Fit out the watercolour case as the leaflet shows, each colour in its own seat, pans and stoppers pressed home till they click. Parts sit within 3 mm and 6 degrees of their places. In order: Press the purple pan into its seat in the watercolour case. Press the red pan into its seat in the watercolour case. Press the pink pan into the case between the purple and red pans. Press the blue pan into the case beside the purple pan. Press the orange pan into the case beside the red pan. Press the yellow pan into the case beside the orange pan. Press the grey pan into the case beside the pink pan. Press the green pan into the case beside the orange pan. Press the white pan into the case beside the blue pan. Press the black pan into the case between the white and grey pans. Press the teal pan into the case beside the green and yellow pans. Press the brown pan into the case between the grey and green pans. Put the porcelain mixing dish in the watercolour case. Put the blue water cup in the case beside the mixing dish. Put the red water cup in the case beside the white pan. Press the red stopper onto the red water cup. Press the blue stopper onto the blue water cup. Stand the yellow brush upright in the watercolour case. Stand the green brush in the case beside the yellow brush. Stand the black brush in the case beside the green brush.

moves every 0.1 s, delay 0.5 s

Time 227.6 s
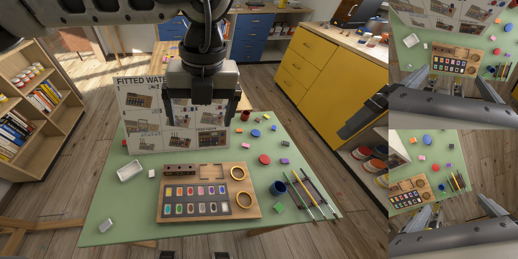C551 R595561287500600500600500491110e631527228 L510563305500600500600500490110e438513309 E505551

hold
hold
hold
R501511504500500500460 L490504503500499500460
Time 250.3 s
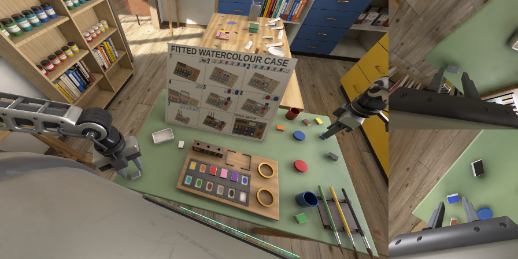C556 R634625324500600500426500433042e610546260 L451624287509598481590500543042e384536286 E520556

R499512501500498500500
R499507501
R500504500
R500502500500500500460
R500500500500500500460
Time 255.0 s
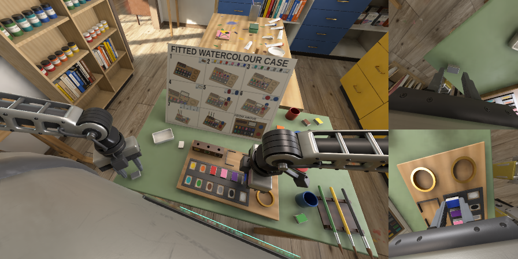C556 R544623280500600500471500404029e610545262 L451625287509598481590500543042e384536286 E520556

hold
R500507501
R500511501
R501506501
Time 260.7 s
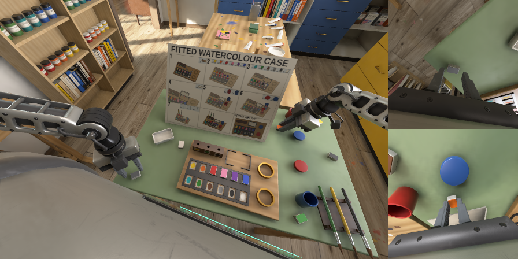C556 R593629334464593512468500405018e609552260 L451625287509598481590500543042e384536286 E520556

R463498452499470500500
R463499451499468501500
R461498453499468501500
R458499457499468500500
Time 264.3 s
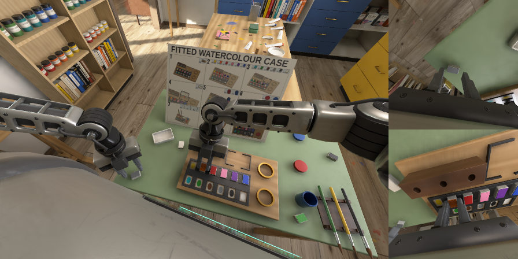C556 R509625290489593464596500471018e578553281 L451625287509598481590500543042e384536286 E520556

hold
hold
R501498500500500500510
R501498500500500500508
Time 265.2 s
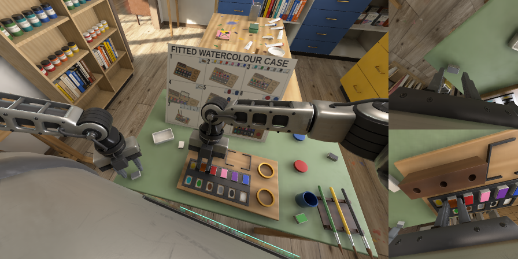C556 R510625290489593464596500471028e578554281 L451625287509598481590500543042e384536286 E520556

R504483501
R515477505500503500500
R531478512500508501500
R543485516500515503505
R545493517500523505500
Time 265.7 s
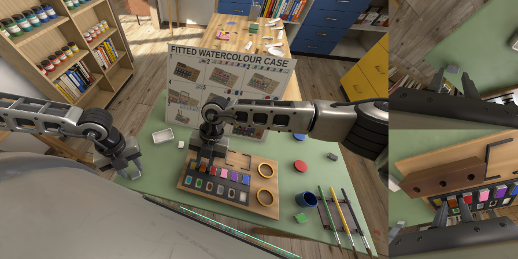C556 R510625290489593464596500471026e578553281 L451625287509598481590500543042e384536286 E520556

R545499517500529505500
R544501517499531506500
R544501518500531506500
R545501519500531505500
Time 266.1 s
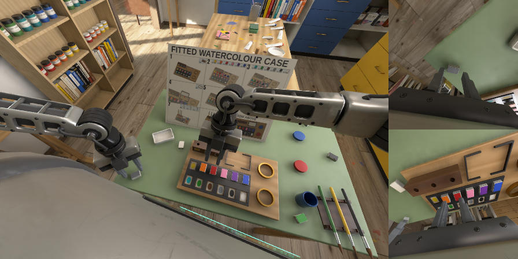C556 R519616294485593466593501463026e586549279 L451625287509598481590500543042e384536286 E520556

R545501519500531505500
R545500519500532506500
R546500520500532506500e519498470
R546500520500531506500e516496472
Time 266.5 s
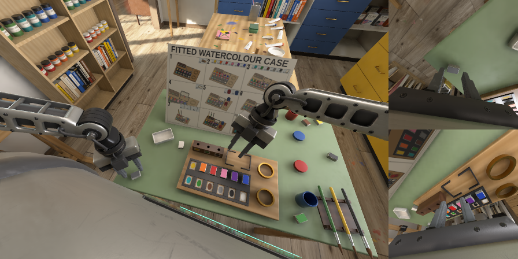C556 R538615301465590476569508428031e605548266 L451625287509598481590500543042e384536286 E520556

R547500520501531505500
R547501520500531505500
R547500520500531506500
R548500520501531506500
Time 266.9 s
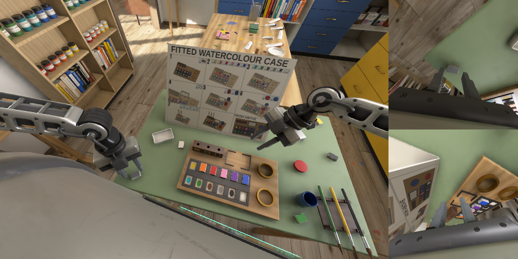C556 R558615309450587497528512405031e616549251 L451625287509598481590500543042e384536286 E520556

R549500519501531505500
R549501519500531505500
R550500520500532506500
R551500519500532506500
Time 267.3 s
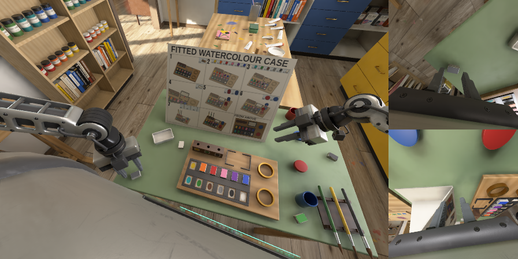C556 R578615318447583521481513403031e622548240 L451625287509598481590500543042e384536286 E520556

R550500518500531505500
R549500518501530505500
R548501518501528504500
R546503516500523504500
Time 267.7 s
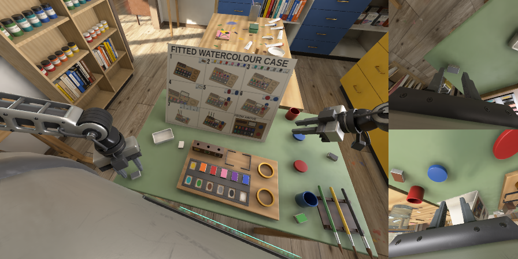C556 R599615326456578544438509422031e624548234 L451625287509598481590500543042e384536286 E520556

R541507514500516502500
R534514511500509501500
R523518507
R511518504
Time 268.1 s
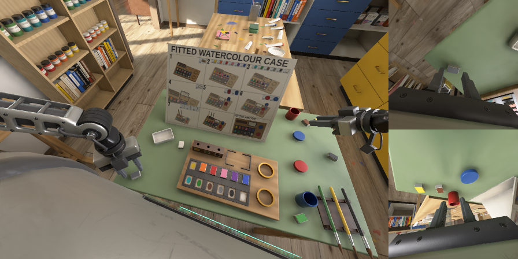C556 R621615333474575561410503457031e624549233 L451625287509598481590500543042e384536286 E520556

R503513501
R500507500
R500503500
hold
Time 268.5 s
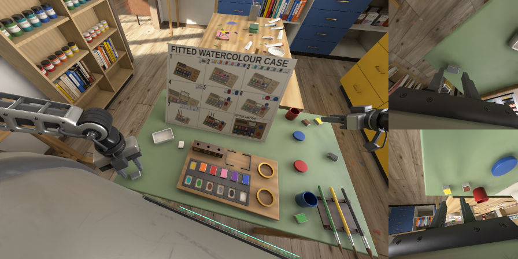C556 R637619339484574565403499477031e621552239 L451625287509598481590500543042e384536286 E520556

hold
R500500500
hold
hold
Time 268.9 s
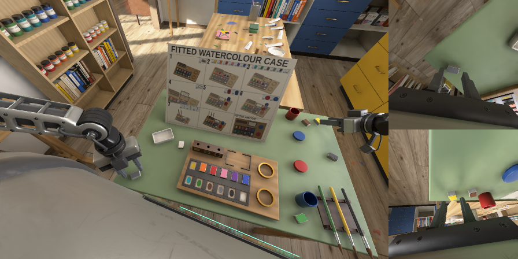C556 R639624339484574565403500477031e618556243 L451625287509598481590500543042e384536286 E520556

R499506505
R498511509500501500500
R497511509
R499507506
R499504503
R500502501500500500468
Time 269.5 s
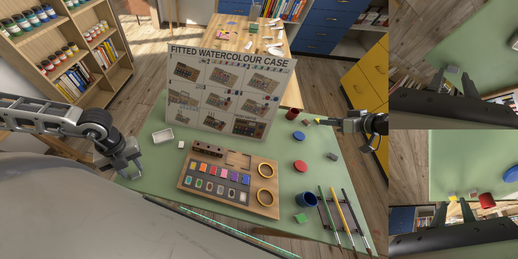C556 R639624339484574565403500477031e618557243 L451625287509598481590500543042e384536286 E520556

R500500500
hold
hold
hold
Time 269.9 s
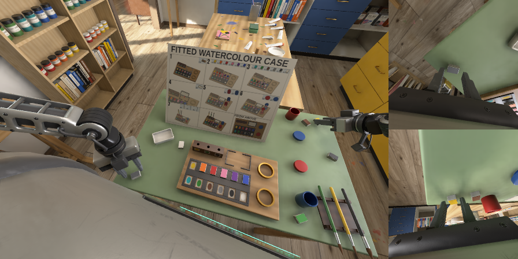C556 R638628343485574565403500477031e614559249 L451625287509598481590500543042e384536286 E520556

hold
R500498500
R498488499
R493478497500499500500
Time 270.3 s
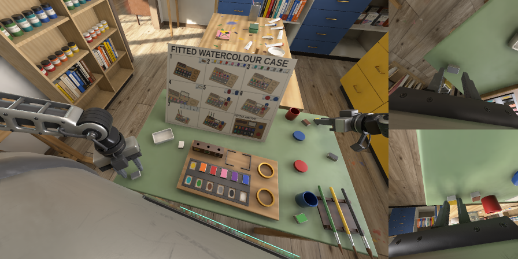C556 R638629343485574565403500477018e613560249 L451625287509598481590500543042e384536286 E520556

R478475490500495500500
R461479482500490500500e521478470
R450486476500481500500e515485472
R446493473500473501500e508495481
R446497473500469501500
R446498473500467501500
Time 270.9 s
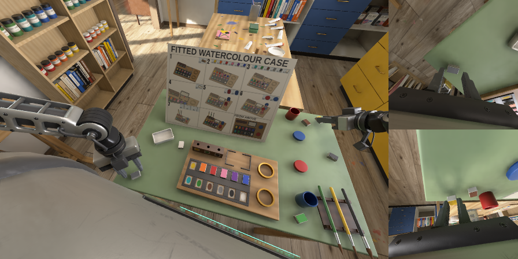C556 R637624342485574565403500477018e617556245 L451625287509598481590500543042e384536286 E520556

R446497473500467500500
R447497472500467500500
R448497472499467501500
R448497472499467501500
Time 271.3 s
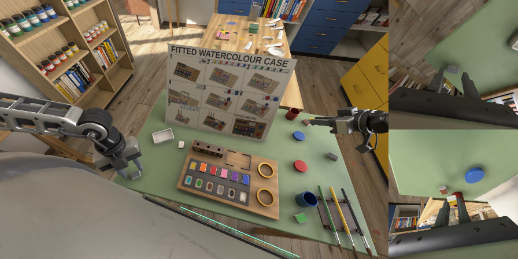C556 R618618333469574559412501453018e623550234 L451625287509598481590500543042e384536286 E520556

R448497473500467500500
R448497475500467500500
R448497478500467501500e489503527
R448498481500467500500e486502531
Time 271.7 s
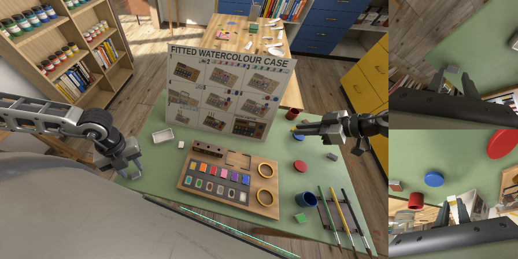C556 R595616322446575539442501418018e624551232 L451625287509598481590500543042e384536286 E520556

R448497483500468500500e481503536
R448497485499468500500
R449497487500468500500
R450498488500468500500
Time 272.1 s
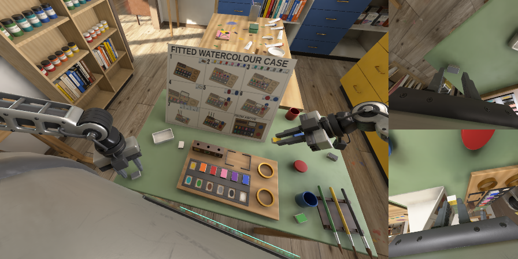C556 R573615310434575509487500401018e622552238 L451625287509598481590500543042e384536286 E520556

R450497489500469500500
R450497489500469500500
R451497489500469500500
R453497490500470500500
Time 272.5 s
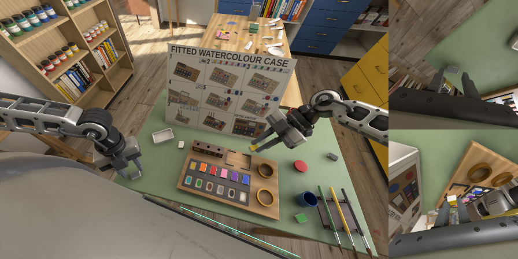C556 R550614303437574477535500406018e614554253 L451625287509598481590500543042e384536286 E520556

R454499492500474500500
R456503492500480500500
R463511494501488500500
R472518496501494500500
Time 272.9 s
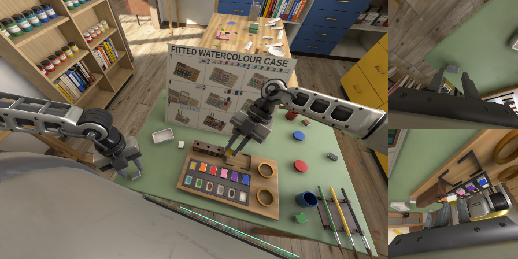C556 R529613298455574451574500433018e597555270 L451625287509598481590500543042e384536286 E520556

R484520498
R494517499
R499512500
R501506500
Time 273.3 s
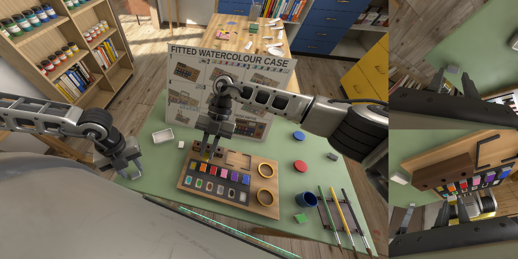C556 R509613294477574437594500466018e573556281 L451625287509598481590500543042e384536286 E520556

R500502500500500500500
hold
hold
hold
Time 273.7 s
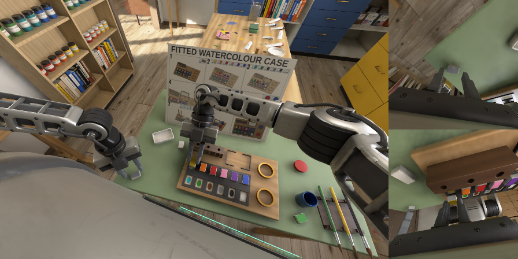C556 R501620293481574436596500471018e563560282 L451625287509598481590500543042e384536286 E520556

hold
R500503500 L500507498
R500506499 L501513497
R500507499 L501512497
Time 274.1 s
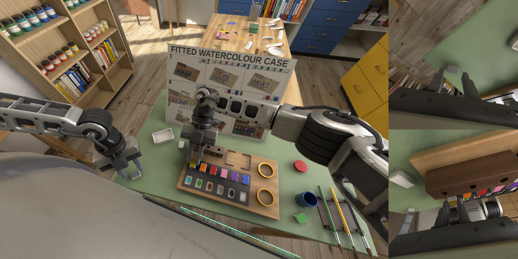C556 R501622293481574436596500471018e563561282 L451625287509598481590500543042e384536286 E520556

R500507500 L501508498
L500504499
R500502500
hold
L500500500500499500500
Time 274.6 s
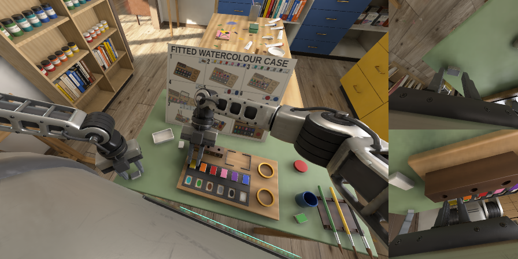C556 R501623293481574436596500471018e563561281 L451628286509598481590500543042e385537288 E520556

hold
hold
R500506499
R499508498
R500505499
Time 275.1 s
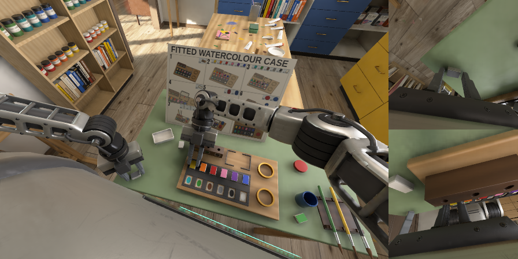C556 R501624293480574436596500471018e562562281 L451630286509598481590500543042e385538289 E520556

R500501500
R500499500
R500498500
hold
hold
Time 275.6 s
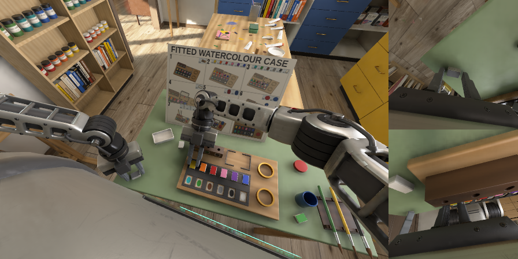C556 R501625293480574436596500471018e561562281 L451630286509598481590500544042e385538289 E520556

R500498500500500500510 L500500500500500500460
R500498500500500500508 L500500500500500500460
L500500500500500500460
hold
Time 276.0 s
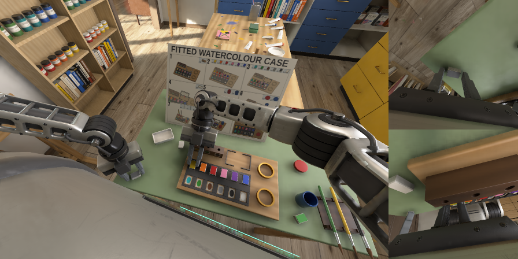C556 R501625293481574436596500471018e562562281 L451630286509598481590500544042e385538289 E520556

hold
hold
L500500500500500500471
hold
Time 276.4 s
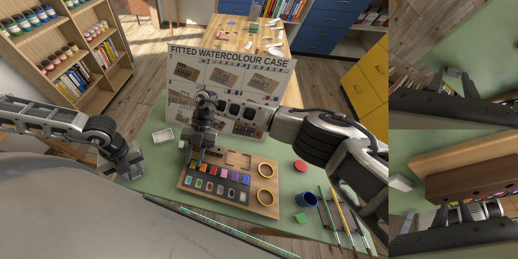C556 R501624293481574436596500471026e562562281 L451630286509598481590500544042e385538289 E520556

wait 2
R501494500
R501483499
R508474496501502499500e521484504
R519470490503505497500
R533476484505510494505 L504496501
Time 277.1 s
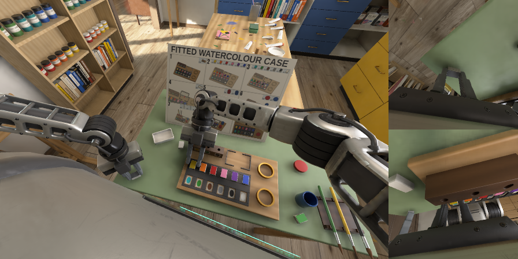C556 R501624293481574436596500471026e562562281 L451630286509598481590500544029e385538289 E520556

R543490479508516491500 L510487501
R550502475510519489500 L523483502500497500500
R553507474511520489500 L540485505500491500500
R553508475511521489500 L553489507500485500500
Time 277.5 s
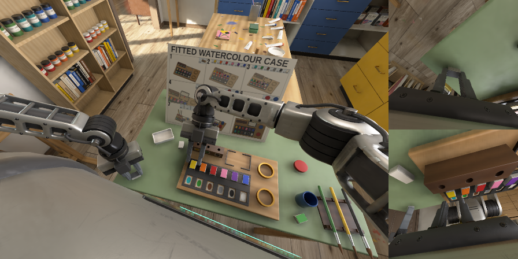C556 R502618292480575437595500470026e566558282 L451630286509598481590500544029e385538289 E520556

R553508475511521489500 L560492507500480500500
R554508474511520488500 L563494503500476500500
R554508473511520488500 L564494497500475500500
R554508474511520488500 L563493489500475499500
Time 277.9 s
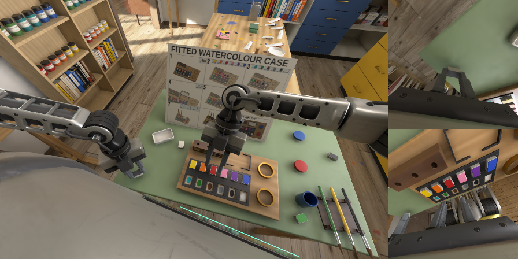C556 R519612284478584451586493450031e592551275 L456625286510598481589500546029e387538291 E520556

R554508474511520488500 L560493482500475499500
R552507475510519489500 L556494478501476499500
R547506478509517490500 L550495476500479500500e563522508
R540507481507512492500 L543498478500484500500e556518502
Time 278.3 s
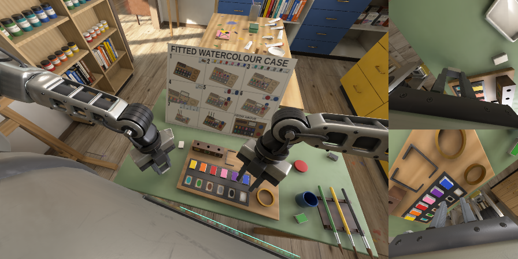C556 R542616273481594473565491425031e614545256 L480621289514598485573501568029e406545311 E520556

R533508483504507495500 L536502482500490499500e546515497
R524509487 L525507486
R515510492 L514511492
R507509497 L505511497500500500500
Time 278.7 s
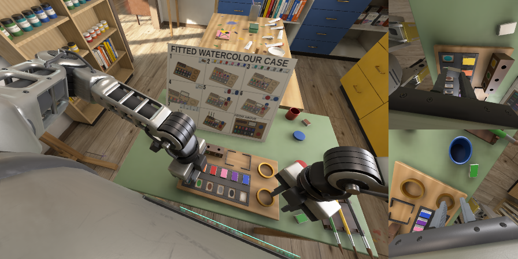C556 R565619262492599493539496408031e626541229 L506619282518598491545500589029e433556321 E520556

R502506499 L501507500
hold
R500501500 L500501500
hold
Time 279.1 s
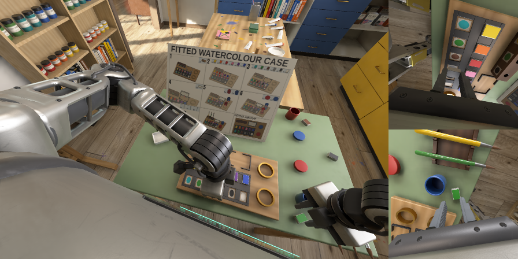C556 R579622254500600500527500404031e628539210 L521619274520598494530500596029e453562320 E520556

hold
hold
hold
R500506500500501500500 L500503501
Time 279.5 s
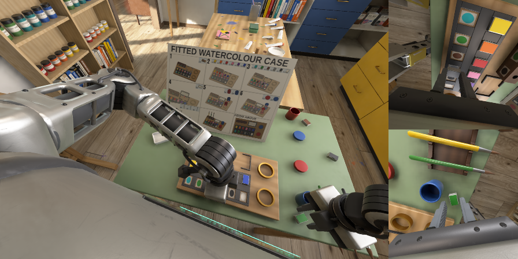C556 R581625253500600500527500404031e628539208 L523622273520598494530500596029e454564319 E520556

R499512500500502500500 L500506501
R499512499 L500508500
R500508499 L500508500
hold
R500502500
hold
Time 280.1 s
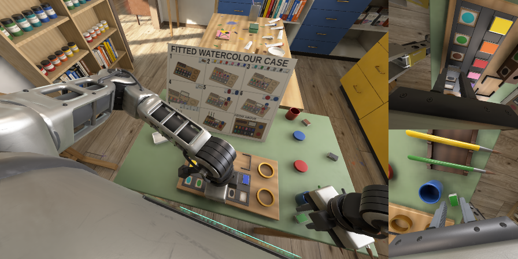C556 R581627253500600500527500404031e628540209 L523623273520598494530500596029e454565319 E520556

R500500500
hold
hold
L500507500
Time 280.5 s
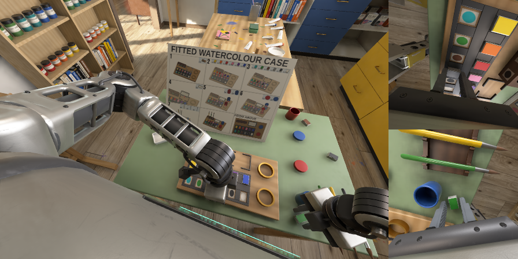C556 R581630253500600500526500403031e628541210 L523625273520598494530500595029e454566319 E520556

L501511500
L500506500
L500501500
L500499500
L500498500
hold
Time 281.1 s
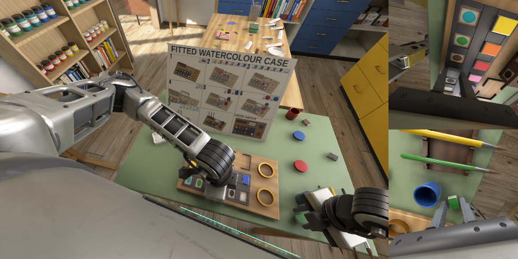C556 R581630253500600500526500403031e628541211 L523626273520598494530500595029e454566319 E520556

hold
R500500500500500500468 L500498500500499500510
hold
hold
hold
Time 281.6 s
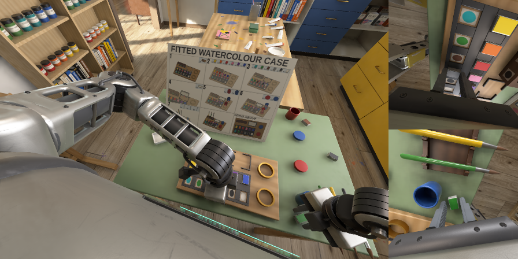C556 R581630253500600500526500403031e628541210 L523625273520598494530500595029e454566319 E520556

hold
hold
R499499501 L499499501
R495492506e501497507 L495492503
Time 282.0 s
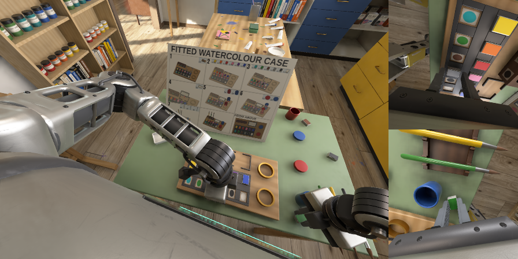C556 R581630253500600500526500403019e628541210 L523625273520598494529500596039e454566319 E520556

R490483512500499500500e501495515 L489485506
R482474519500495500500 L476487513500499502500
R473470523500490500500 L462493521501497504503
R461474524500483500500 L455497528501495506500
R451481523500477500500 L453501533501494507500
R445491519500474500500 L459503541501494508500e458476497
R442498515500474500500 L466503546502494508500e468478496
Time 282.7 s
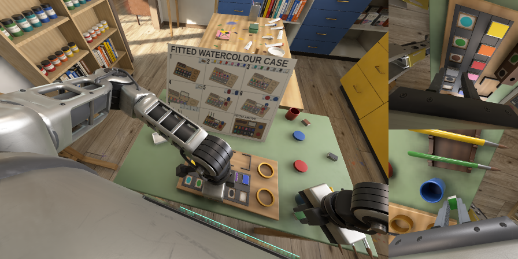C556 R578626256500600500526500404019e628540214 L521622274520598494529500596039e451564320 E520556

R440502512500474500500 L476503548502494508500
R439503512500473500500 L483503545501494507500
R440503512500473501500 L488504539501496505500
R441502511500474501500e445505543 L491505530
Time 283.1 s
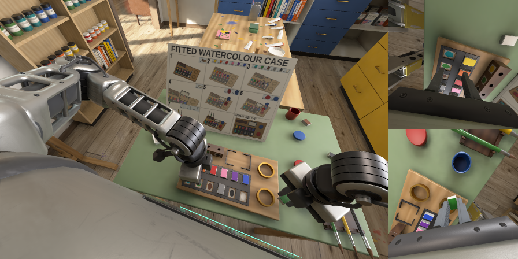C556 R563615266500600500548500412019e625540235 L503620286513599497522500597042e432557320 E520556

R447503510500478501500e449504533 L494508519
R454504509501482501500e455503524 L497509510
R462507507501489501500e462506516 L499507504
R469509506500495500500e470509510 L501504501
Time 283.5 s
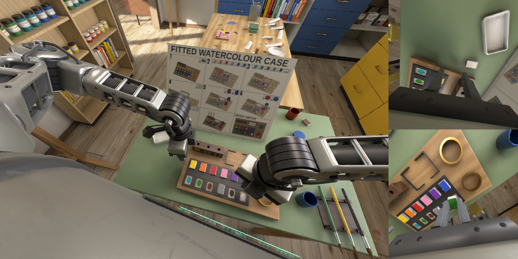C556 R538615272501600500578499438019e607545264 L492621305502600499514501599042e422549319 E520556

R481512504
R491513502
R498509501
R500504500
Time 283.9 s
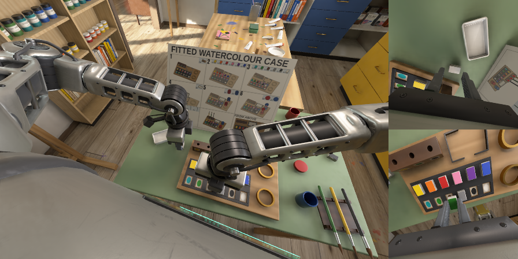C556 R515617276500600500594499467019e586547279 L489624314500600500512500599042e420549318 E520556

hold
hold
R500500500
hold
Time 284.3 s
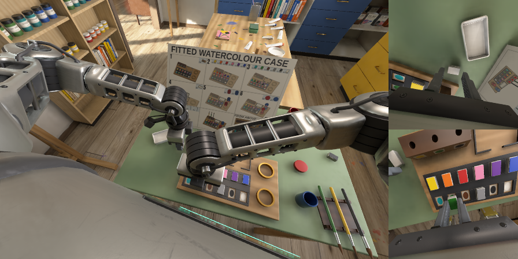C556 R506622278501600499596499471019e576551282 L489626315500600500513500599042e420549318 E520556

hold
R500503500 L500506501500498500500
R500506501 L501512501
R500508501 L501512500
R500507500 L500508500
R500504499 L499504500
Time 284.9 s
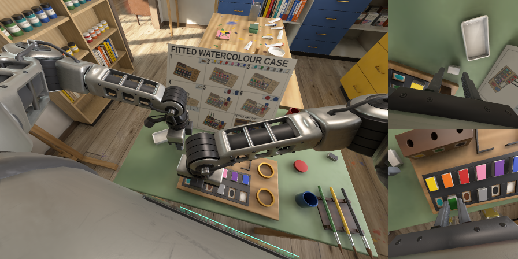C556 R506623278500600500596499471019e576552282 L489626315500600500513500599042e420549319 E520556

R500502500 L500502500
hold
hold
hold
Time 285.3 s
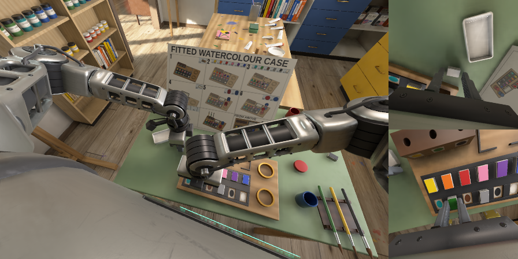C556 R506625278500600499596499471019e575553282 L490630315500600500511500599042e421551318 E520556

R500507500
R500510500
R500506500
R500501500
R500499500
R500498501
